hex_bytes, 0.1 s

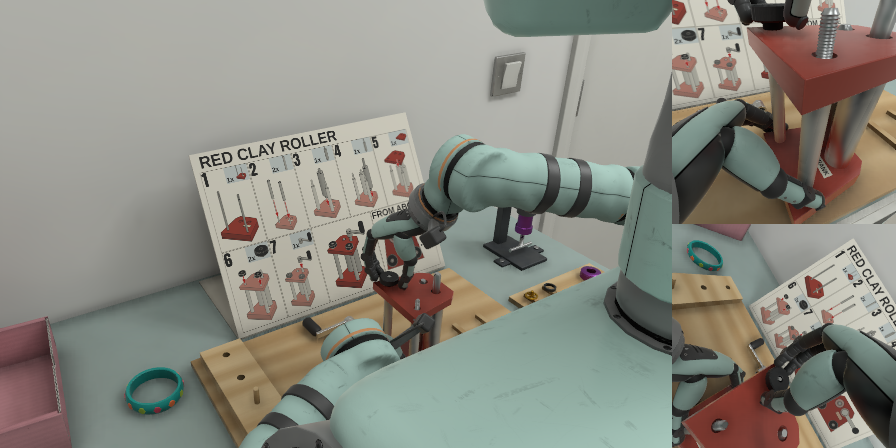R 72 455 684, 1 100 0, -79 1 62, 30, tips 11 19 105, 18 61 106, 3 61 106. L 88 578 664, 59 74 33, 51 -2 -86, 76, tips 14 6 104, 19 -81 107, 5 -84 107. Base. Camera 614, 0 48 88, 100 0 0

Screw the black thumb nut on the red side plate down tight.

8017F57FC7F67FF5679B08008008008008008008008008008008008008008008003D3800800800800800800800800800800800800
